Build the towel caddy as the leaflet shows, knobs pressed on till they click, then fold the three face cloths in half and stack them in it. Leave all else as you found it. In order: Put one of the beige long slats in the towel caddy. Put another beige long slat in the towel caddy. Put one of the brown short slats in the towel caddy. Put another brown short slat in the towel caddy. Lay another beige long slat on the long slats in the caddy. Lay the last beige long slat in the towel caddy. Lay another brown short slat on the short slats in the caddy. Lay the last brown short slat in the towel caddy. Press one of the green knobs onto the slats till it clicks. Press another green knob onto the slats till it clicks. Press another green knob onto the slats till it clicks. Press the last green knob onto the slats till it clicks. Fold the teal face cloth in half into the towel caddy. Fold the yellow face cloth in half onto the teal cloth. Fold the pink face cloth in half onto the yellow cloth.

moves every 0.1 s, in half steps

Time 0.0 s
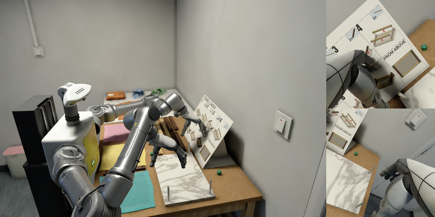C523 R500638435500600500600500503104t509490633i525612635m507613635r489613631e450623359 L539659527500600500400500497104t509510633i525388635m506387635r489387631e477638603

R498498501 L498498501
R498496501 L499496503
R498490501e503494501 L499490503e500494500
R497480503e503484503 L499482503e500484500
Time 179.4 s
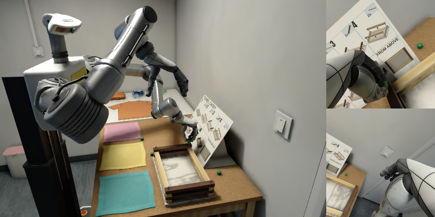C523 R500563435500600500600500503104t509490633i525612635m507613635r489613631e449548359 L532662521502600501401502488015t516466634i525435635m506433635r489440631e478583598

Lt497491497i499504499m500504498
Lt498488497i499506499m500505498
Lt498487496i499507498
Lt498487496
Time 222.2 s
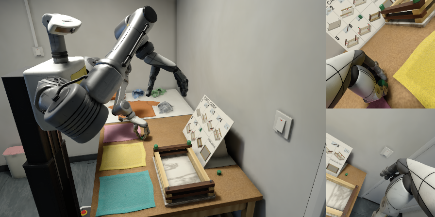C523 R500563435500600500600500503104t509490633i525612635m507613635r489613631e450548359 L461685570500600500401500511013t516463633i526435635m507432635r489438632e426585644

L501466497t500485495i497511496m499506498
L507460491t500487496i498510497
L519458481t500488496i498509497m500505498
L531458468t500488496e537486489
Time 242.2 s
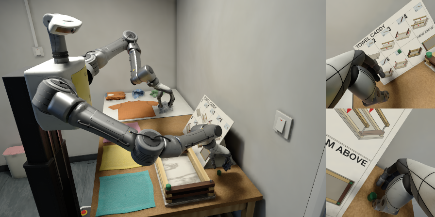C523 R566679480500600500600500503032t515527634i525575635m506575635r489576631e481608417 L501628566500600499402500482032t515474634i525425636m506426636r489424632e442539635

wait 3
R497496497
R495494498
hold
hold
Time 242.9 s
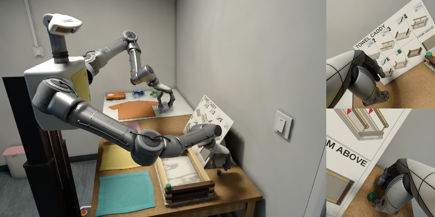C523 R566678480500600500600500503032t515527634i525575635m506575635r489576631e481607417 L501628566500600499402500482032t515474634i525425636m506426636r489424632e442539635

hold
R499506498
R497514499
R497518499
R497520499
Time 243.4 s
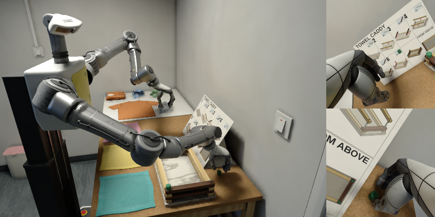C523 R566681480500600500600500503032t515527634i525575635m506575635r489576631e481608418 L501628566500600499402500482032t515474634i525425636m506426636r489424632e442539635

R497520499499502498500
R497520499
R497518499
R497514499
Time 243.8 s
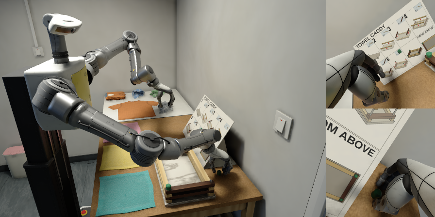C523 R566685480500600500600500502032t515527634i525575635m506575635r489576631e480610420 L501628566500600499402500482032t515474634i525425636m506426636r489424632e442539635

R498506501
hold
hold
hold
Rt500503500i500497500m500497500r500496500
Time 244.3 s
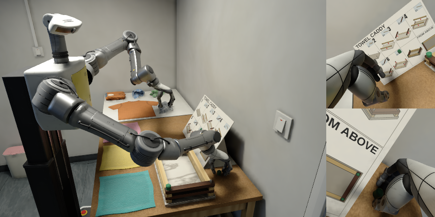C523 R566686480500600500600500502032t515527634i525575635m506575635r489576631e480611420 L501628566500600499402500482032t515474634i525425636m506426636r489424632e442539635

Rt501505500i500494500m500495500r500495500
Ri500496500r500495500
Rt501504500i500496500m500495500r500495500
Rt500503500i500496500m500495500r500495500
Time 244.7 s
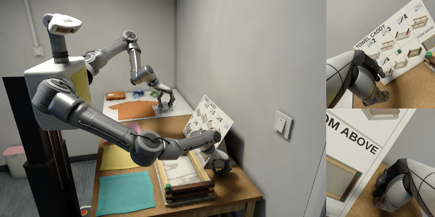C523 R566686480500600500600500502021t516532634i525569635m506569635r489569631e480611420 L501628566500600499402500482032t515474634i525425636m506426636r489424632e442539635

Rt500503500i500496500
Rt500503500i500497500
Rt501513496i499494498m500497498r500496500
Rt502522492i498489496m500494497
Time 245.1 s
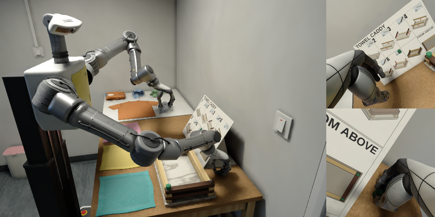C523 R566686480500600500600500502015t516535634i525566635m506567635r489564631e480611420 L501628566500600499402500482032t515474634i525425636m506426636r489424632e442539635

Rt502521492
Rt501520493i499487495m500491497r500498500
Rt501518494
Rt501518494
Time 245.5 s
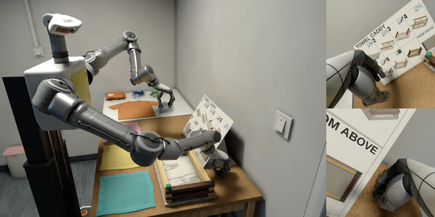C523 R566686480500600500600500502013t516536633i526565635m507566635r489562631e480611420 L501628566500600499402500482032t515474634i525425636m506426636r489424632e442539635

Rt501517494i498489496m499492497
Rt501516495i498491497m499493497
R497494497t500514496i498492498m500494498
R497484497t500513496
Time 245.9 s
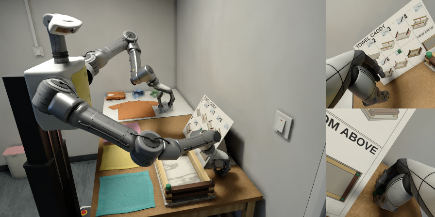C523 R566686480500600500600500502014t516536633i525566635m506566635r489562631e480610420 L501628566500600499402500482032t515474634i525425636m506426636r489424632e442539635

R499470496t500512497
R499458498t500511497i499492498
R499448496t500510497i499494498m500495498
R496442495t500509497i499495498e506482487
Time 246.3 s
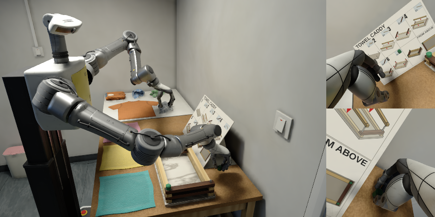C523 R566677480501600500600499502015t516535634i525565635m507566635r489562631e481607417 L501628566500600499402500482032t515474634i525425636m506426636r489424632e442539635

R497440497t500508497i499496498m500496498e504482488
R499440496t500507498
R499438496t500510497i499495498
R499438496t501516496i499492498m499495498
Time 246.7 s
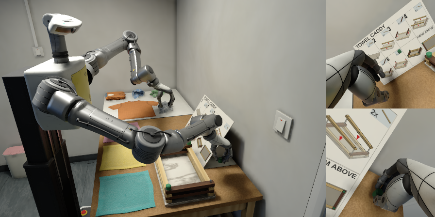C523 R566665479501600500600499502015t516535634i525565635m507566635r489562631e482602413 L501628566500600499402500482032t515474634i525425636m506426636r489424632e442539635

R495440491t501519494i499490497m499494498
R490444482t501519493m500493497
R481458464t501517494i498489496m500492497r500499500
R471474447t500517494
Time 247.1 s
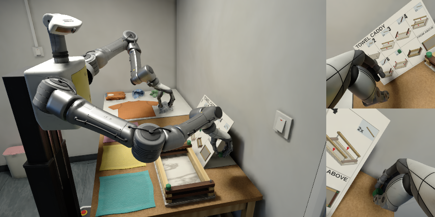C523 R565656476501600500600499502014t516536633i525566635m506566635r489561631e483597407 L501628566500600499402500482032t515474634i525425636m506426636r489424632e442539635

R460488429500498500500t500517495e472502432
R457494420t500516495r500499500e462504422
R454496419500500500500t500515495i499490497e458502424
R455496420500500500500t500514495i499491497m500493497
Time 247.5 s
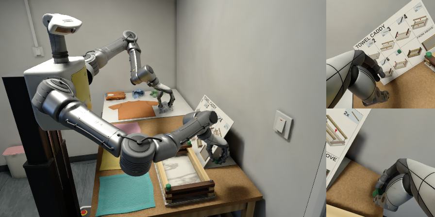C523 R555654459502600500600498503014t516536634i525565635m506566635r489560631e475597391 L501628565500600499402500482032t515474634i525425636m506426636r489424632e442539635

R460498427500500500500t500513496m500494498
R465496436t500512497i499492498
R472500450500500500500t500512497
R479504463t500512497i499493498
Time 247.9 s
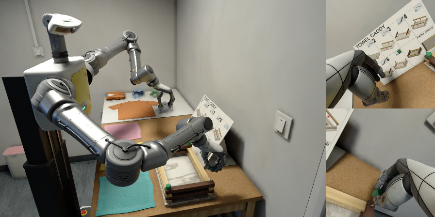C523 R549654447502600500600498503014t516535634i525565635m506566635r489560631e467595379 L501628565500600499402500482032t515474634i525425636m506426636r489424632e442539635

R484510474t499511497i499494498m500495498
R488516479t499508498i499496499m500496499
R491522486t499506498i499497499m500497499
R494524494t499505499i499498499
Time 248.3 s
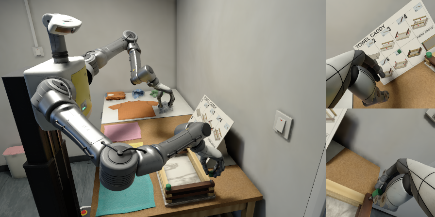C523 R547658443502600500600498503015t516534634i525565635m506566636r489560631e464596376 L501628565500600499402500482032t515474634i525425636m506426636r489424632e442539635

R495524498t499503499
R497520499t499503499i500498499
R498514501t499505499
Rt499508498i499497499
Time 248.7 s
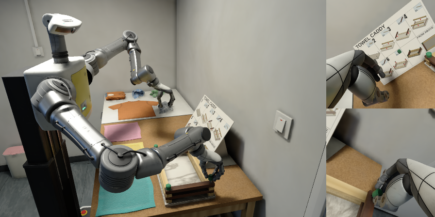C523 R547662443502600500600498503016t516534634i525565635m506566636r489560631e463598376 L501628565500600499402500482032t515474634i525425636m506426636r489424632e442539635

R497500499t499510497i499496499m500496498
Rt499510497
Rt499510498i499495499
R500498500t499510497i499494498m500495498
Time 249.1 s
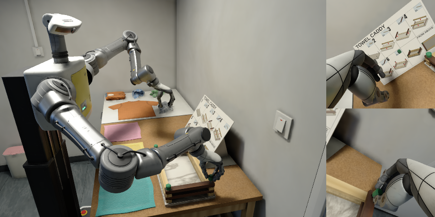C523 R547662443502600500600498503015t516535634i525565635m506566635r489560631e463598376 L501628565500600499402500482032t515474634i525425636m506426636r489424632e442539635

R500500500t499511497
R501502502t499509497i499495498
R498504501t499508498i500496499m500496499
R498504501t499508498
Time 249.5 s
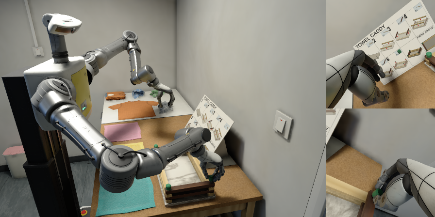C523 R547663443502600500600498503015t516535634i525565635m506566636r489560631e464598377 L501628565500600499402500482032t515474634i525425636m506426636r489424632e442539635

R497506499t499509498i499495499
R497506499t499509498m500495498
R497506499t499507498i499496499m500496498
R498504501t498506498i500497499
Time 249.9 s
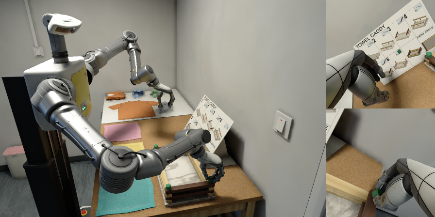C523 R547664443502600500600498503015t516534634i525565635m506566636r489560631e463599377 L501628566500600499402500482032t515474634i525425636m506426636r489424632e442539635

R498502501t498504499i500498500m500497499
Rt498504499
Rt498504499
Rt499504499i500499499m500498499
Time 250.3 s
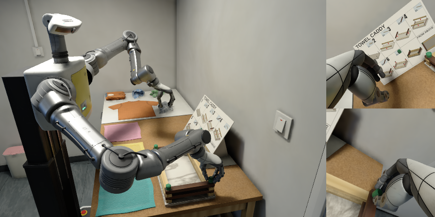C523 R547665443502600500600498503016t516534634i525565636m506566636r489560631e463599377 L501628565500600499402500482032t515474634i525425636m506426636r489424632e442539635

Rt500515495i499493497m500495498
Rt502531487i497484493m500490495
Rt505545475i496475488m500485492
Rt505546474i496473487m499483492
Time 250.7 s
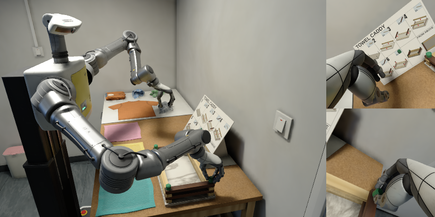C523 R547665443502600500600498503012t516537633i526565635m507566635r489560631e463599377 L501628565500600499402500482032t515474634i525425636m506426636r489424632e442539635

Rt504542477i496474488m499484492
Rt503534484i496479491m499486494
Rt503537481i496476489m501485493
Rt504541478i495474488m500483492
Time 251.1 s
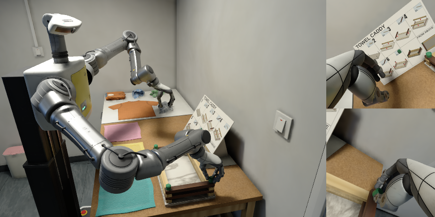C523 R547665443502600500600498503012t516537633i526565635m506566636r489560631e463599377 L501628566500600499402500482032t515474634i525425636m506426636r489424632e442539635

Rt505543476i495473487
R499500498t505543475m499482491
R499504498t504543475
R499506498t504543475i497472486
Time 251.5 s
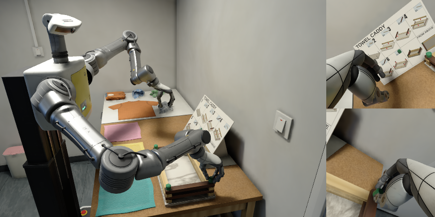C523 R547665443502600500600498503011t517538633i524565635m504565635r489560631e463599377 L501628566500600499402500482032t515474634i525425636m506426636r489424632e442539635

R499510498t504543476
R499510498t504543476
R499512498t504543476
R501514497498500501500t504543476
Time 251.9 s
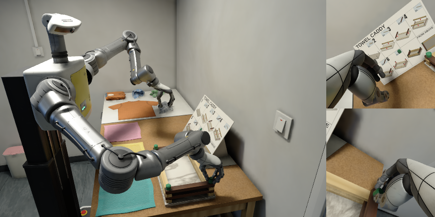C523 R547666444502600500600498503011t517538633i525564635m504565635r489560631e463600377 L501628566500600499402500482032t515474634i525425636m506426636r489424632e442539635

R501516497t504543476
R501518497t504543476i496474487
Rt503543476
Rt506545474m502485493
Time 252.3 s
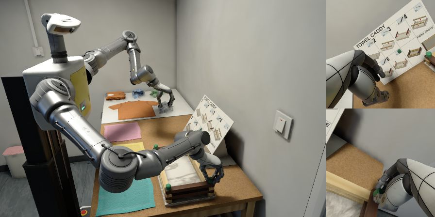C523 R547666444502600499600498503011t516537633i523564635m504564635r489560631e464600378 L501628566500600499402500482032t515474634i525425636m506426636r489424632e442539635

Rt506545474
Rt506545474
R499518496t506545474
R499520496t506545474
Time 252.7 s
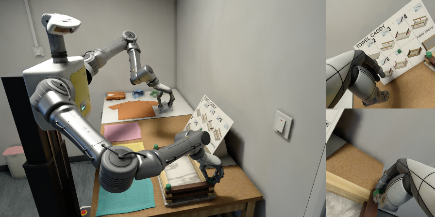C523 R547666444502600499600498503012t516537633i523564635m506566635r489560631e464600378 L501628566500600499402500482032t515474634i525425636m506426636r489424632e442539635

R497522497t506545474
R496524495t506545474
R496524495t506545474e495518504
Rt506545474
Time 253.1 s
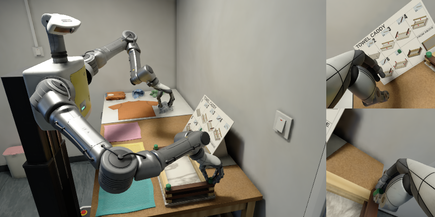C523 R547666444503600499600497503012t516537633i523564635m506566635r489560631e463601378 L501628566500600499402500482032t515474634i525425636m506426636r489424632e442539635

Rt506545474
Rt506545474
Rt506545474
Rt506545474
R496518495t506545474
R496514495t506545474
R499510496t506545474
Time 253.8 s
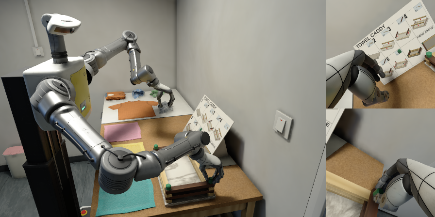C523 R547666444502600499600498503012t516537633i523565635m506566635r489560631e463601378 L501628566500600499402500482032t515474634i525425636m506426636r489424632e442539635

R499506496t506545474
R496502495t506545474
R497498497t506545474
R499494496t506545474
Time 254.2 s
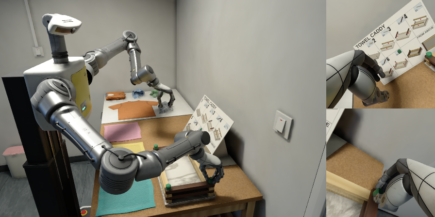C523 R547666444502600499600498503012t516537633i523565635m506566635r489560631e463601377 L501628566500600499402500482032t515474634i525425636m506426636r489424632e442539635

R497492497t506545474
Rt506545474
Rt506545474
Rt506545474
Rt506545474
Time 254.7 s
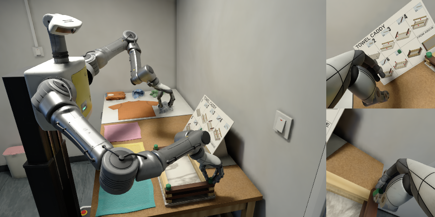C523 R547666444502600499600498503012t516537633i523565635m507566635r489560631e463600377 L501628566500600499402500482032t515474634i525425636m506426636r489424632e442539635

R499494496t503525491i499485495m500491497
R499496496t500499500i500499500m500499500
Ri500501500m500501500r500501500
hold
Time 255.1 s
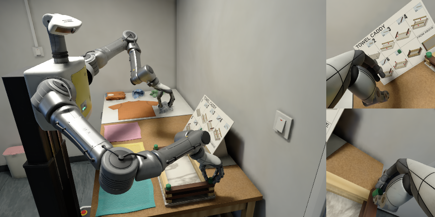C523 R547666443502600499600498503017t516535634i524567635m506568636r489560631e463600377 L501628566500600499402500482032t515474634i525425636m506426636r489424632e442539635

R497500499t500501499i499501499m500501499r500502500
R497500499t500500499m500501499r500502500
Rt499496500i499504500m500505500r500506500
Rt498491500i500509500m500509500r500511500
Ri501511500m500506500r500511500
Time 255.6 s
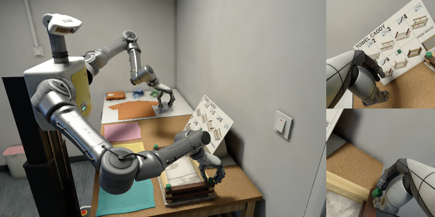C523 R547666443502600499600498503030t515529633i523574635m506575635r489569631e463600377 L501628565500600499402500482032t515474634i525425636m506426636r489424632e442539635

Rt499496501i501505501m500502500r500508500
Ri501499501
Ri501496500
R497500503
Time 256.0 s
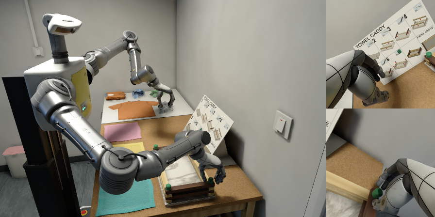C523 R547666443502600499600498503032t515526634i525575636m506575636r489575631e463600377 L501628565500600499402500482032t515474634i525425636m506426636r489424632e442539635

hold
R498498501
hold
R497496499
R497486499
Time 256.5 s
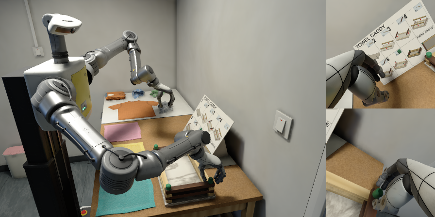C523 R546666443502600499600498503032t515527634i525574635m506575636r489575631e463600377 L501628565500600499402500482032t515474634i525425636m506426636r489424632e442539635

R497472499
R497458499
R496452499
R492450496
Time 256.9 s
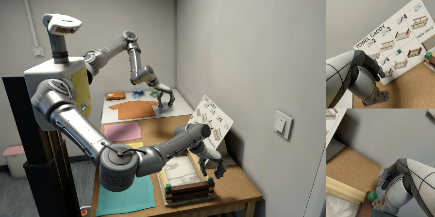C523 R546658443502600499600498503032t515527634i525574635m506575636r489575631e464597376 L501628565500600499402500482032t515474634i525425636m506426636r489424632e442539635

R488452496
R482454491
R475456488
R463460485
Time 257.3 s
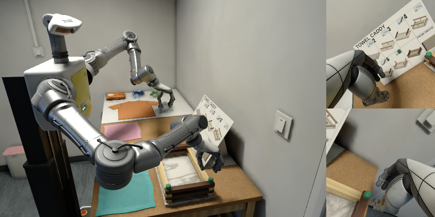C523 R542649441502600499600498503032t515527634i525574635m506575636r489575631e462591372 L501628565500600499402500482032t515474634i525425636m506426636r489424632e442539635

R452462479501500502500
R437464471e463480460
R427464466
R424468465501500502500
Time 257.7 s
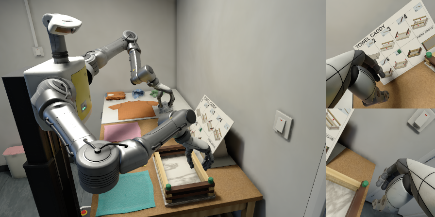C523 R529641436502600499600498503032t515527634i525574635m506575636r489575631e455586364 L501628565500600499402500482032t515474634i525425636m506426636r489424632e442539635

R429470468
R437476471501500504500
R450480477
R462484484
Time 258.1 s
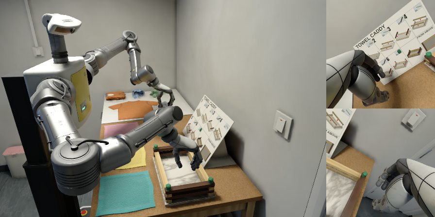C523 R518637430501600500600499503032t515527634i525574635m506575636r489575631e445579356 L501628565500600499402500482032t515474634i525425636m506426636r489424632e442539635

R473488488
hold
hold
hold
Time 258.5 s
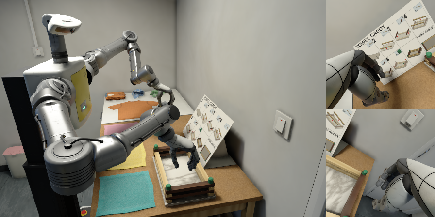C523 R515636429500600500600500503032t515527634i525574635m506575636r489575631e443577354 L501628565500600499402500482032t515474634i525425636m506426636r489424632e442539635

B499500500
B492501504
B479501510
B464502517
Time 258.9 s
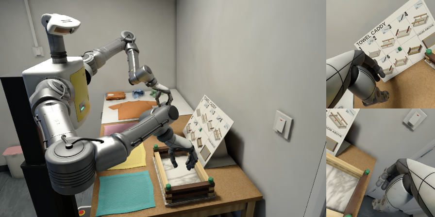C523 R514637431499600500600501504032t515527634i525574635m506575636r489575631e441577355 L498629567500600499402499481032t515474634i525425636m506426636r489424632e437539636

B452503522
B443504526
R494496502 B438503528
B438503529
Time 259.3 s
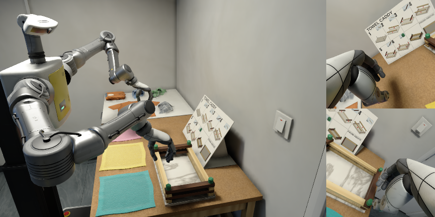C523 R491635443500600500599500512032t515527634i525574635m506575636r489575631e428577360 L464628577500600499404500473032t515474634i525425636m506426636r489424632e404539640

B443503527
B452503522
B465502516
B480501510
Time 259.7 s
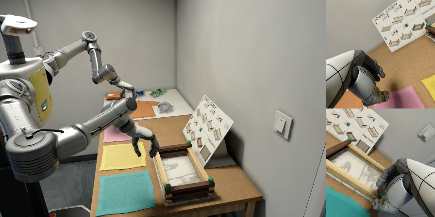C523 R476635450500600500598500518032t515527634i525574635m506575636r489575631e417578365 L441628583501600499406500467032t515474634i525425636m506426636r489424632e375539642

hold
hold
hold
hold
